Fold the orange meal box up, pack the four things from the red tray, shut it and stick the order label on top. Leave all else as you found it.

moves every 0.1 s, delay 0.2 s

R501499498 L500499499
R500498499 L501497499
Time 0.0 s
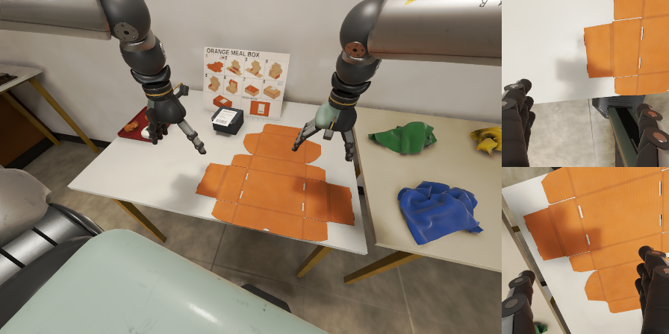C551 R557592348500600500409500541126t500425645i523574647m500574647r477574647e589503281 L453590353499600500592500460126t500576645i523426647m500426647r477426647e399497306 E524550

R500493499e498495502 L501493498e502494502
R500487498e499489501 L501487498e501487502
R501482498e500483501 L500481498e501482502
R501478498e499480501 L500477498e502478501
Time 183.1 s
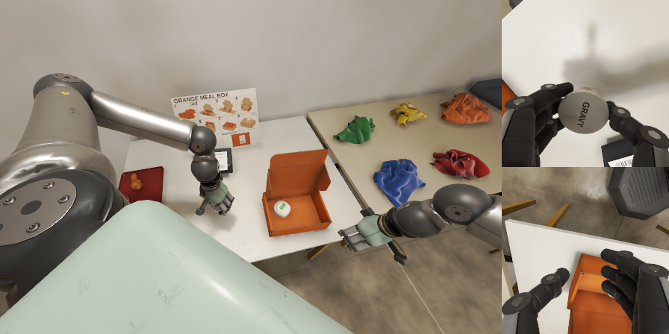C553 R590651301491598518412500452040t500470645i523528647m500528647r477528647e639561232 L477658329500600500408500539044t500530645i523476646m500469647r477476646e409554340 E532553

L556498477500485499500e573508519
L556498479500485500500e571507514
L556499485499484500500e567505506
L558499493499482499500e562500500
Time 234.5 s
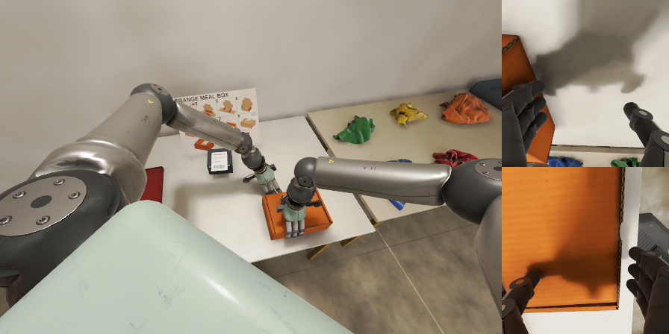C553 R541670322500600504517504402113t500432644i523562647m500562647r477561646e592557285 L530682368541591508483499599100t500559645i523442647m500442647r477442646e445566352 E532553

Rt500506502 Lm500499500
R501503497i500499500m500499500r500497501 L500498499t500499499i500502500m500501500r500501500
R501494497t500508501i500495500m500495500r500494500 L495491502t500495500i500505500m500505500r500506500
R502483497m500492500 L490482505t500492500i500509500m500509500r500510500
R509472500498502500500i500495500m500496500r500495500 L484471506501499501500t500490500i500511500m500511500r500512500
R520469500500504501500t500503500i500495500m500496500r500496500 L480463503503499502500t500491500i500512500m500512500r500512500e479475499
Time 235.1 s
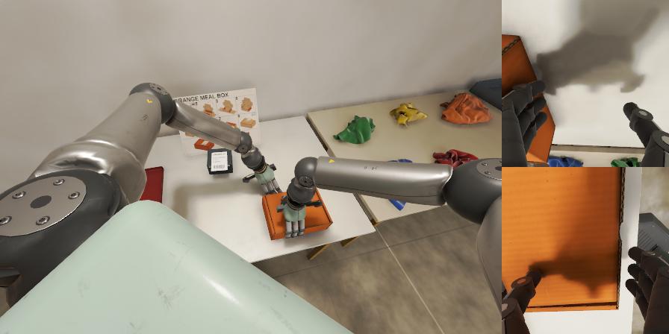C553 R542669321500600503517503401108t500435645i523560647m500561647r477559647e592556284 L529681368541591507483500599097t500558645i523444647m500443647r477443647e443565352 E532553

R538477500501506502500t500502500m500496500 L479456498506499503500i500512500m500512500r500512500
R551488501501508502500t500503500 L481455492508500505500t500495500i500512500m500512500r500512500
R558494502502510503500t500504500m500498500 L485463491507500505500t500494500i500512500m500512500r500512500
R560495503503511503500t500501500r500499500e537492471 L490473494505500503500t500492500i500512500m500512500r500512500
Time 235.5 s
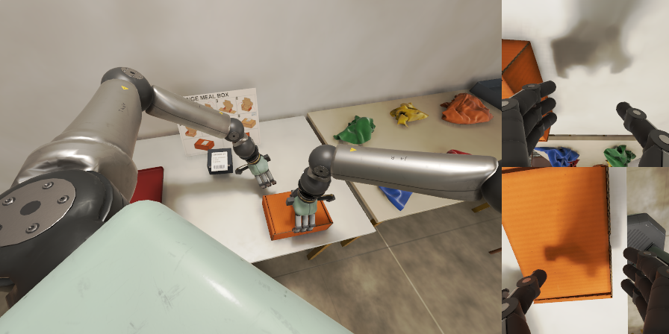C553 R551658322499600503512503401097t500441645i523554647m500555647r477554646e602549280 L522666370539591512482495598075t500549645i523457646m500456647r477457647e433555351 E532553

R558495502503510503500t500504500i500497500m500498500r500497500 L495487497502500502500t500491500i500512500m500512500r500512500
R558494502502510502500t500502500i500499500m500499500r500500501 L498496499t500491500i500512500m500512500r500512500
R558495502502510502500t500503500i500499500m500499500r500499500 Lt500490500i500505500m500505500r500505500
R559495503503510502500t500501500i500501500m500501500r500501500 Lt500488500i500505500m500505500r500505500
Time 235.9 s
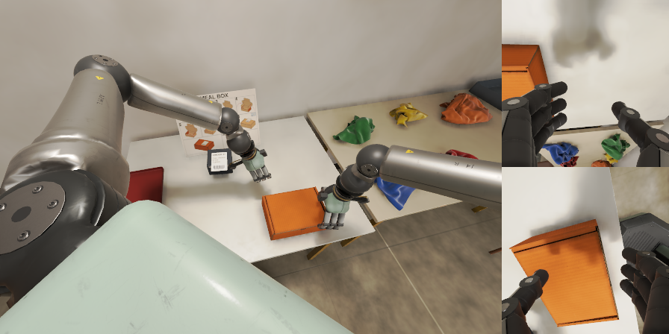C553 R575656323495600507496507400092t500443645i523553647m500553647r477552646e617547268 L516655368535592519482486597055t500542645i523471647m500470647r477471647e426549350 E532553

R558495502503510503500 Lt500488500m500503500
R559495502503510503500 Lt500494500i500501500m500501500r500501500
R558495502503510502500 Lt500496498i500503499m500504499r500503499
R557495502503510502500 Lt500498500i500501500m500501500r500501500
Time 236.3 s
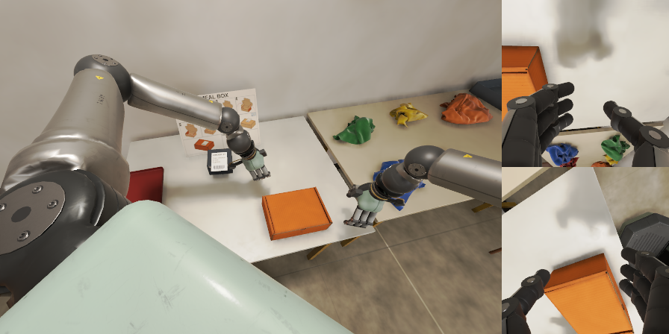C553 R601654324493599511481510402090t500445645i523553647m500553647r477552647e628546256 L516655368535592519482486598036t500531645i523478647m500477647r477478647e426549349 E532553

R559494502503511502500 Lt500495500
R558495502503510502500 Lt500497500r500501500
R557495502503510502500 Lt500494498i500503499m500503499r500503499
R553495502502509502500 Lt500498500i500499500m500501500r500499500
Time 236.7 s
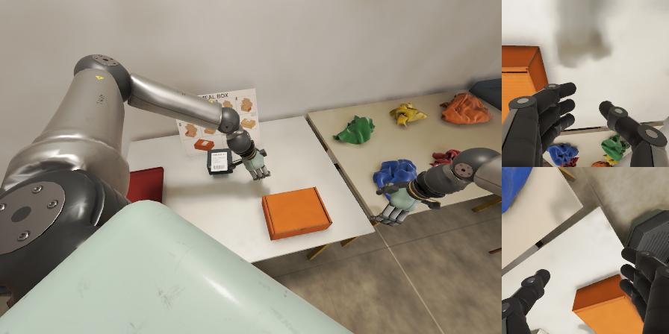C553 R629652326491598517464513408090t500445645i523553647m500553647r477552647e634547246 L516655368535592519482486598029t500526645i523479646m500479646r477479647e426549350 E532553

R542495501502507502500 Li500499500m500499500
R528497501502505501500 Lm500499501
R513498500501503500500
R503499499
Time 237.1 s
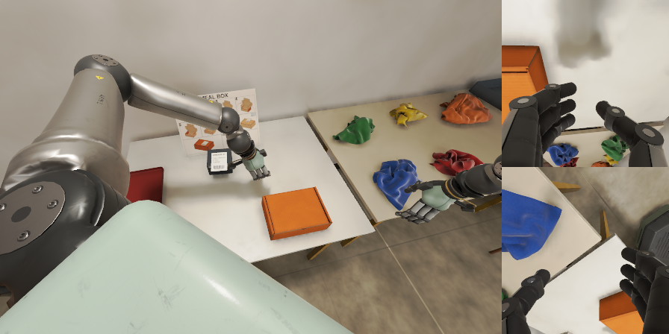C553 R648650327490597521453514413090t500445645i523553647m500553647r477552647e633548246 L516655368534592519482486598025t500523644i523480646m500480646r477480646e426549350 E532553

hold
hold
hold
hold
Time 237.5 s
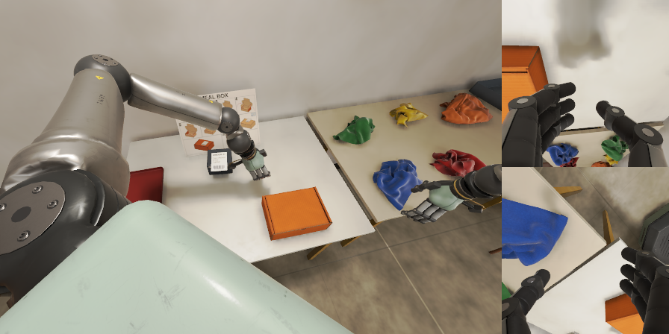C553 R652650327490597522451515414090t500445645i523553647m500553647r477552647e633549246 L516655368534592519482486598026t500523645i523479646m500479647r477479646e426549350 E532553

R499499499
R498499499
hold
R499499499
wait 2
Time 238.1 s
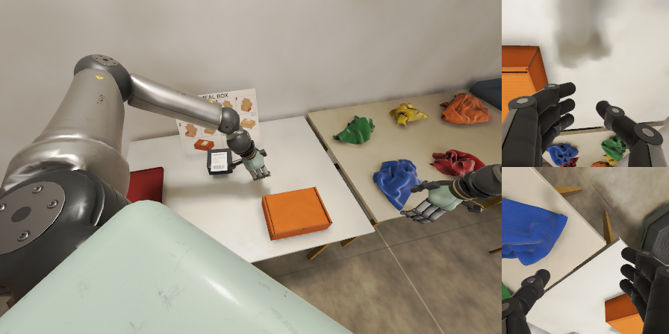C553 R652650327490597522451515414090t500445645i523553647m500553647r477552647e633549246 L516655368534592519482486598026t500523645i523479646m500479647r477479646e426549350 E532553

B499499503
B497495511
B494490523
B490484536
B487480546
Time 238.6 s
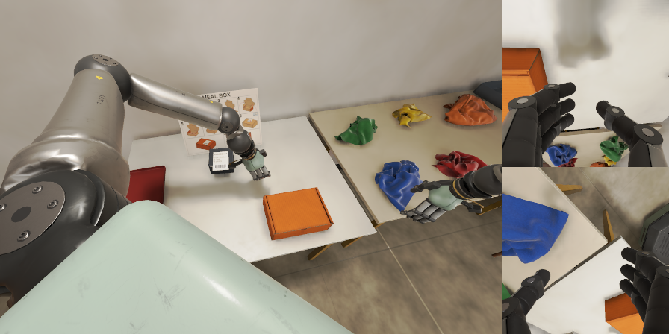C553 R652650327490597522451514414090t500445645i523553647m500553647r477552647e633549245 L516655368534592519482487598026t500523645i523479646m500479647r477479646e427549350 E532553

B485475556
B483472563
B481469571
B480467575
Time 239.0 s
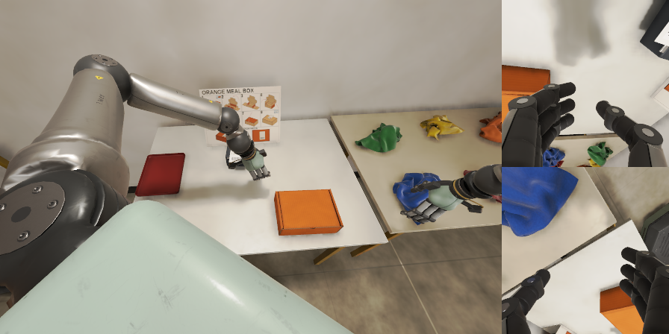C553 R652650327490597522451515414090t500445645i523553647m500553647r477552647e634549244 L516655368535592519482486598026t500523645i523479646m500479647r477479647e429549353 E532553

B480466577
B480466577
B481467575
B482469570
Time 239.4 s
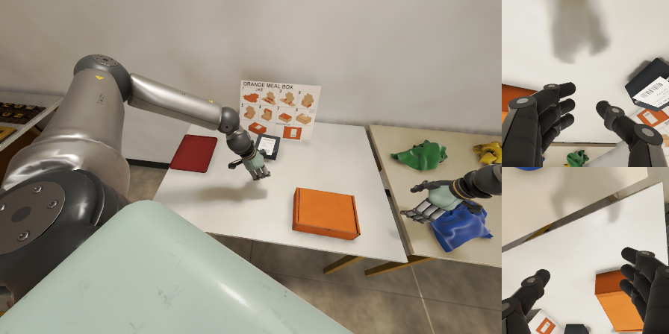C553 R652650327490597522451515414090t500445645i523553647m500553647r477552647e634549246 L516655368535592519482486598026t500523645i523479646m500479647r477479647e426549350 E532553

B483471565
B485476556
B488480547
B490484537
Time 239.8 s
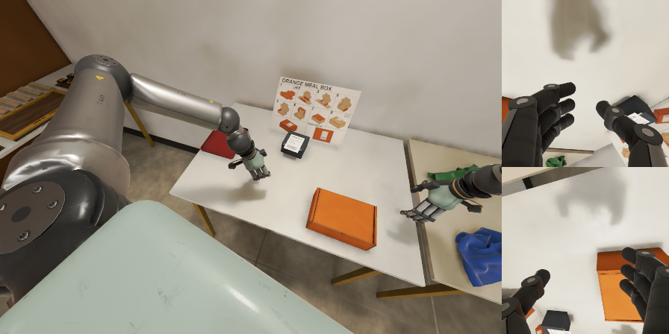C553 R652650327490597522451515414090t500445645i523553647m500553647r477552647e633549247 L516655368535592519482486598026t500523645i523479646m500479647r477479647e426549350 E532553

B493489525
B497495512
hold
hold
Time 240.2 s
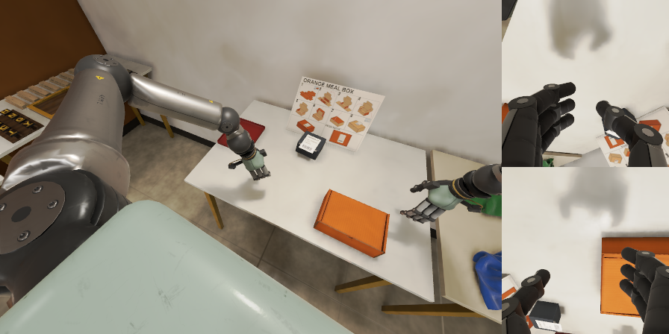C553 R652650327490597522451515414090t500445645i523553647m500553647r477552647e633549247 L516655369535592519482486597026t500523645i523479646m500479647r477479647e426549350 E532553

hold
hold
hold
hold
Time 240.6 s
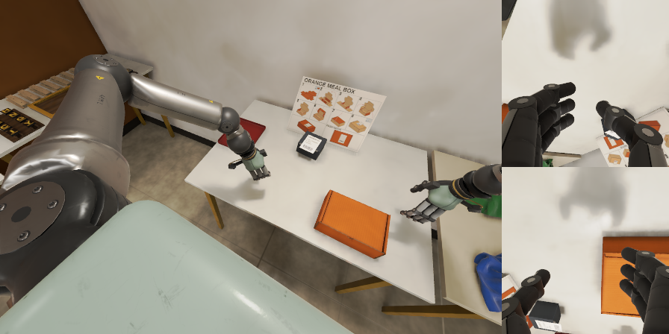C553 R652650327490597522451514414090t500445645i523553647m500553647r477552647e633549246 L516655368534592519482487598026t500523645i523479646m500479647r477479647e426549349 E532553

hold
hold
L501500500501500500500
L509500505504503501500
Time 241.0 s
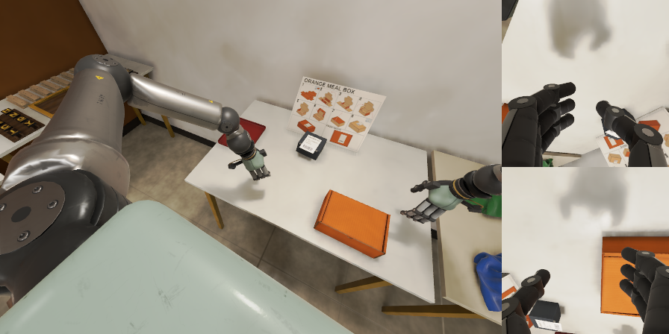C553 R652650327490597522451515414090t500445645i523553647m500553647r477552647e633549246 L516655368534592519482486597026t500523645i523479646m500479647r477479647e426549350 E532553

L520501512509506502500
L535503521515510503500
L545506528520513504500
L550506532522514505500e556506510
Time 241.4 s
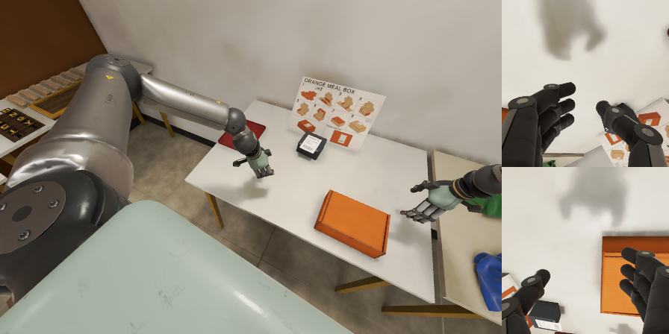C553 R652650327490597522451515414090t500445645i523553647m500553647r477552647e634549246 L522656372534590525489477597026t500523645i523479646m500479647r477479647e431550351 E532553

L551506533523515505500e559508505
L551505533524515504500e556510501
L549505532523515504500e547520497
L549505533523515505500e544523494
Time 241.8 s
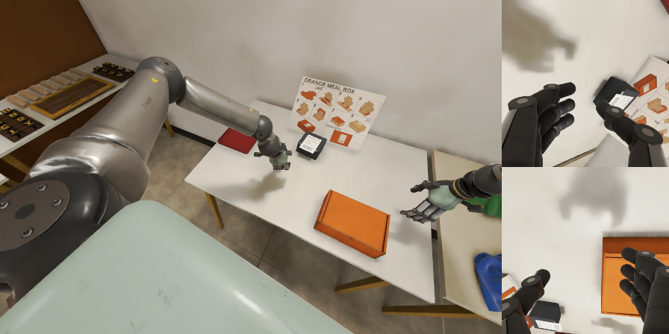C553 R652650327490597522451515414090t500445645i523553647m500553647r477552647e633549246 L544659387536581546512447584026t500523645i523479646m500479647r477479647e453552355 E532553

L546507532522514504500e540528491
L536504525518511503500e532524490
L525503517513508502500e523520491
L512500509507504501500e512512494
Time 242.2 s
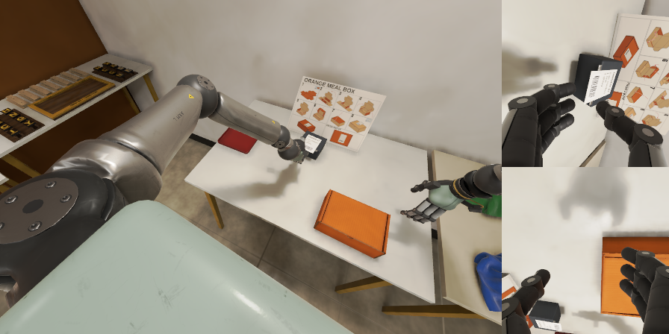C553 R652650327490597522451515414090t500445645i523553647m500553647r477552647e633549246 L565661401543567561531426559026t500523645i523479646m500479647r477479647e472561352 E532553

Le505506498
hold
hold
hold
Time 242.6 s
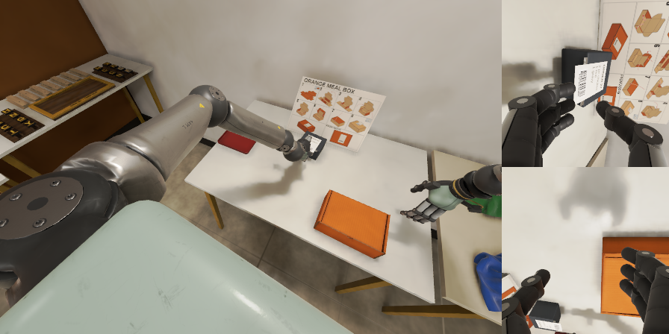C553 R651650327490597522451515414090t500445645i523553647m500553647r477552647e633548246 L570661405545562564536421551026t500523645i523479646m500479647r477479647e478566350 E532553

hold
L498500500
L497499500
hold
hold
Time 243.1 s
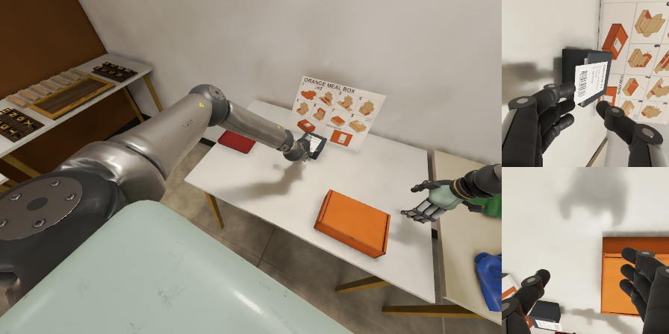C553 R652650327490597522451515414090t500445645i523553647m500553647r477552647e633549246 L570662405545562564536421551026t500523645i523479646m500479647r477479647e477566350 E532553

hold
L501509503
L502518506500501500500
L504522507
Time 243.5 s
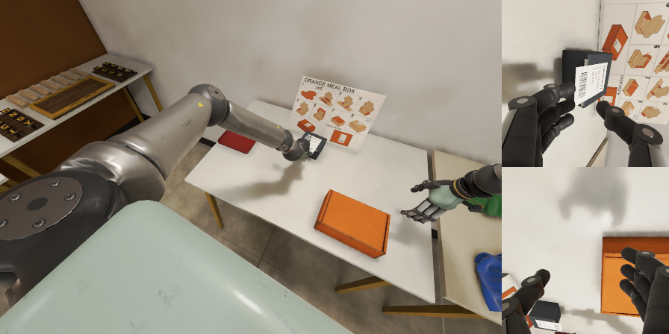C553 R652650327490597522451515414090t500445645i523553647m500553647r477552647e633549246 L570662405545562564535421551026t500523645i523479646m500479647r477479647e478567350 E532553

L505519510
L505513510e511523488
L506507510
L506504511
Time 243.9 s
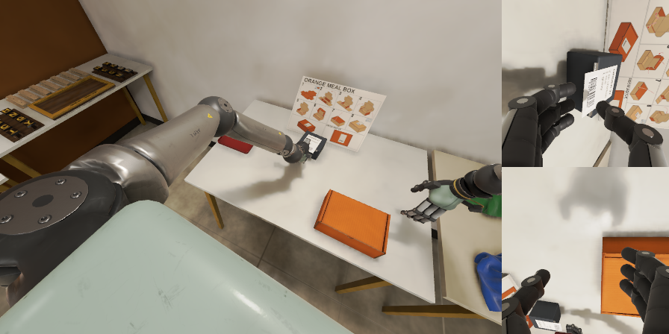C553 R651650327490597522451515414090t500445645i523553647m500553647r477552647e633548246 L572671409546562564536421550026t500523645i523479646m500479647r477479647e483575346 E532553

L507501510
L503500506
hold
L498498499
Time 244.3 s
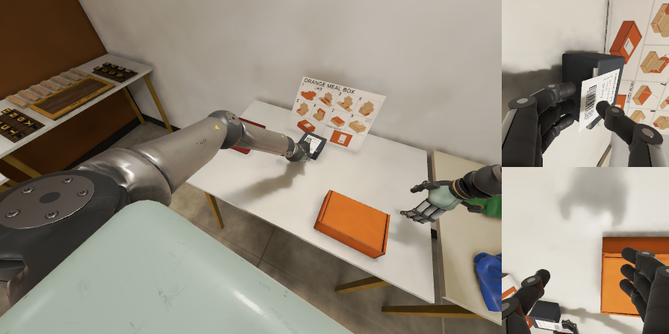C553 R652651327490597522451515414090t500445645i523553647m500553647r477552647e633549246 L575673414546562564536422550026t500523645i523479646m500479647r477479647e487579343 E532553

hold
Lt500492500i500505500m500505500r500505500
Lt500488497m500509497
Lt500488497m500509497
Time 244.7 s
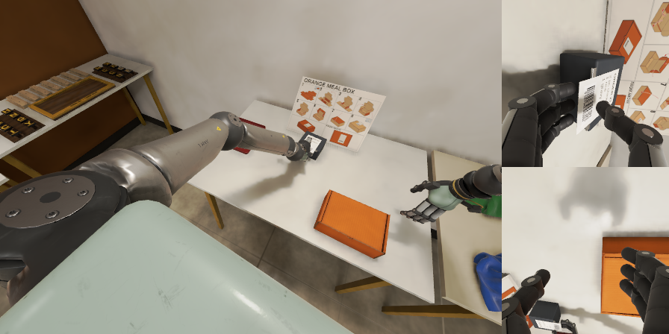C553 R651650327490597522451515414090t500445645i523553647m500553647r477552647e633549246 L575673414546562564536421550026t500523645i523479646m500479647r477479647e487579343 E532553

Lt500488497m500509497
Lt500489497m500509496
Lt500490497m500509496
Lt500490497m500509496
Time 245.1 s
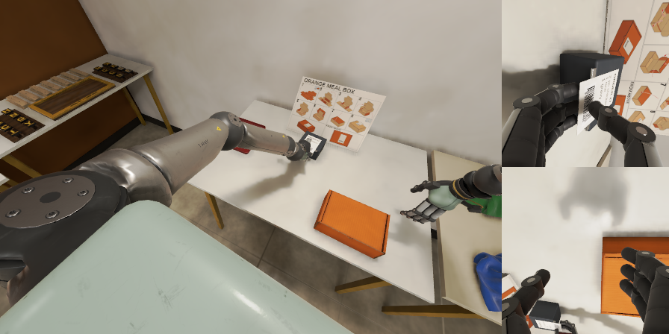C553 R651651327490597522451515414090t500445645i523553647m500553647r477552647e633549246 L575673414546562564536421550006t500512643i523484646m500488644r477484646e487579343 E532553

L499499499500501500500t500490497
Lt500491498m500509496
hold
Lm500510495
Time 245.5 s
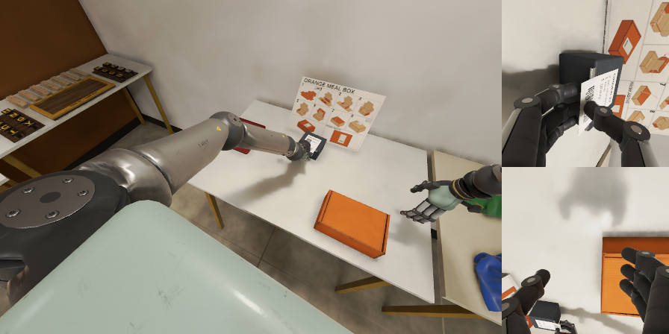C553 R651650327490597522451515414090t500445645i523553647m500553647r477552647e633549246 L575673414546562564536421550000t500506642i523484646m500490644r477484646e487579343 E532553

hold
hold
L499494499
L499488499
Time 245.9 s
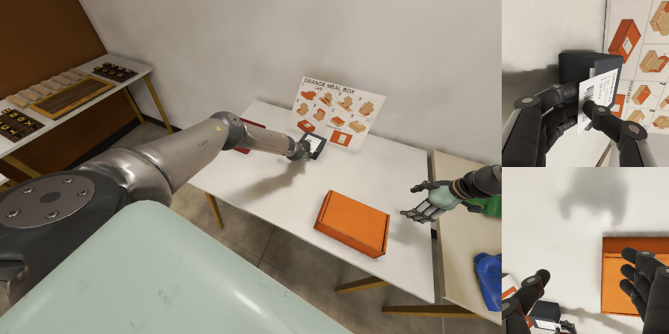C553 R652651327490597522451515414090t500445645i523553647m500553647r477552647e633549246 L575673414546562564536421550000t500505643i523484646m500490644r477484646e487579343 E532553

L500485499500500499500
L500485500
L502482501
L502480504501500500500
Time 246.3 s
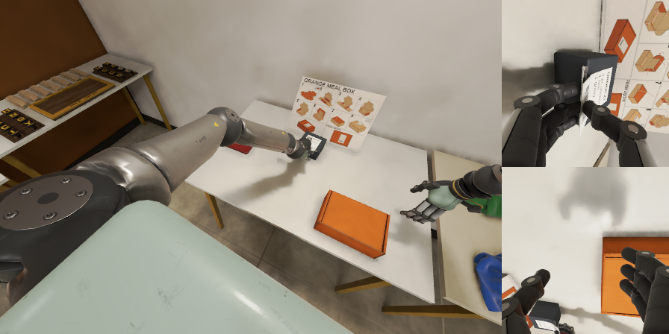C553 R651651327490597522451515414090t500445645i523553647m500553647r477552647e633549246 L575670414546562564536421550000t500505643i523484646m500491643r477484646e485576344 E532553

L503482506
L503481507
L504480507
L505479508
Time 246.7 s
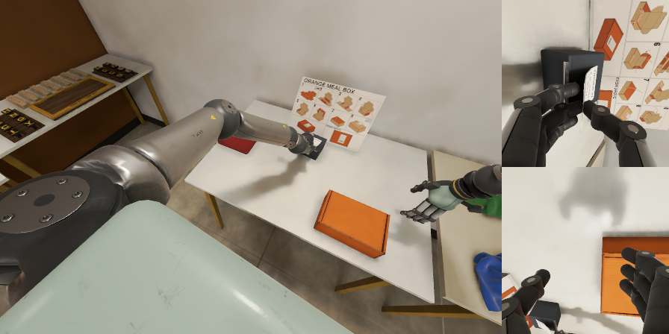C553 R652650327490597522451515414090t500445645i523553647m500553647r477552647e633549246 L577662416547561564536421549000t500505643i523484646m500491643r477484646e485572346 E532553

L505478508
L504476506
L503469504
L503465500
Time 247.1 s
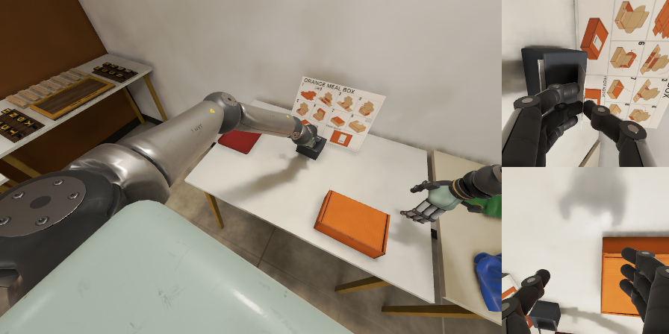C553 R651651327490597522451515414090t500445645i523553647m500553647r477552647e633549246 L580654420547561564536421549000t500505643i523484646m500491643r477484646e486568347 E532553

L504473486499500500500
L506486470
L510497454498499500500e503493500
L513501444497499500500
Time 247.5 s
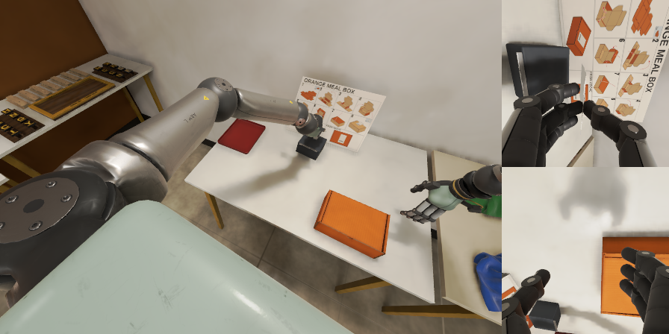C553 R651651327490597522451515414090t500445645i523553647m500553647r477552647e633549246 L582642419547561564536421550000t500505643i523484646m500491643r477484646e483560349 E532553

L514503440497499500500
L514503439498498500500
L513503438498498500500
L513503438497499500500
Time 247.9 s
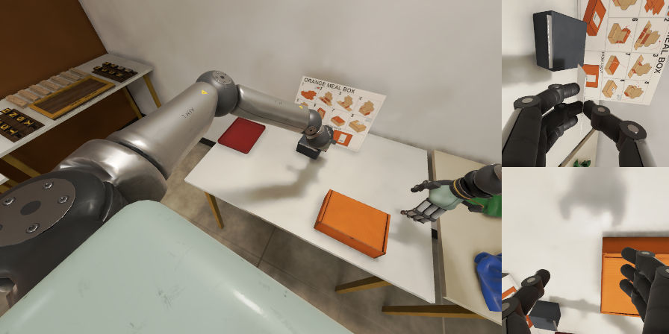C553 R651650327490597522451515414090t500445645i523553647m500553647r477552647e633549246 L588641393546564562535423553000t500505643i523484646m500491643r477484646e486558349 E532553

L513502439497499500500
L514503439497499500500
L514503439498498500500
L513503440498498500500
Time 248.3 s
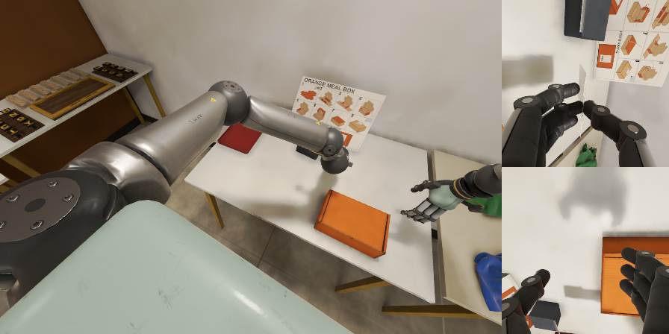C553 R652650327490597522451515414090t500445645i523553647m500553647r477552647e633549246 L594643367545566560534425557000t500505643i523484646m500491643r477484646e494564344 E532553

L513503439497499500500e529519476
L512503441497499500500
L512503440498498500500
L511503442498498500500
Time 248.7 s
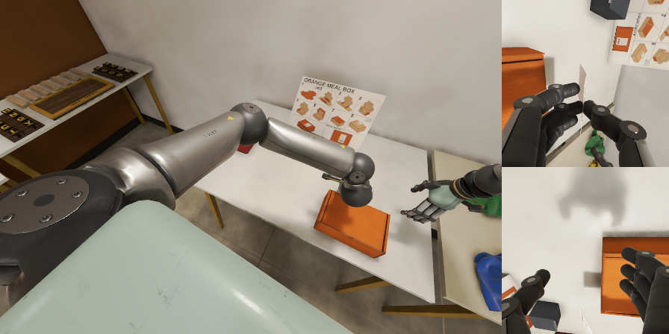C553 R651650327490597522451515414090t500445645i523553647m500553647r477552647e633549246 L599644344544568559533427560000t500505643i523484646m500491643r477484646e503571338 E532553

L509501455
L506500469499500500500
R498498500 L502500484
hold
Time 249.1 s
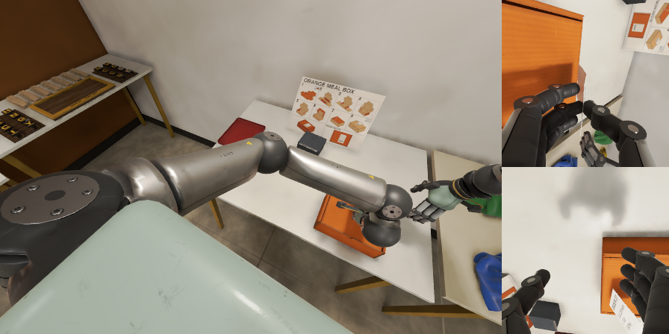C553 R651650327490597522451515414090t500445645i523553647m500553647r477552647e632549247 L605646319543569558532429562000t500505643i523484646m500491643r477484646e515582322 E532553

hold
L498498500
hold
R497499500 L499500499
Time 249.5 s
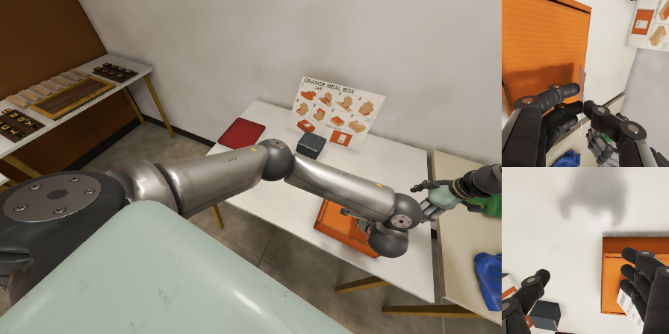C553 R651650327490597522451515414090t500445645i523553647m500553647r477552647e633549247 L605646316543570557532429563000t500505643i523484646m500491643r477484646e516582321 E532553

R489500505499500498500 L498507498
R479502512498501497500 L497515497
R469503519496501496500 L495520496
R463504523495502495500 L495520496
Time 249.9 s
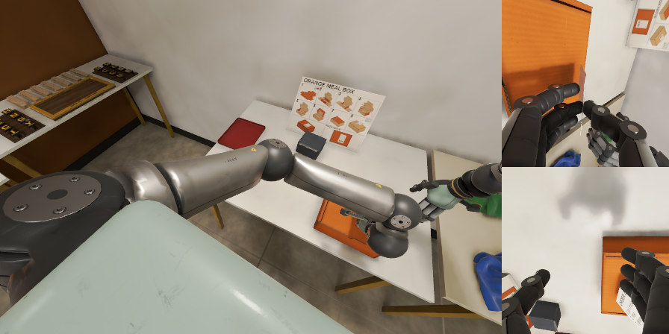C553 R650651328491597522451515414090t500445645i523553647m500553647r477552647e632549248 L605648316543570557532429563000t500505643i523484646m500491643r477484646e516582321 E532553

R461504525495502494500 L495518495
R462505524495501494500 L496516494
R462506522496501495500 L496515494
R466508518496501495500 L496513495
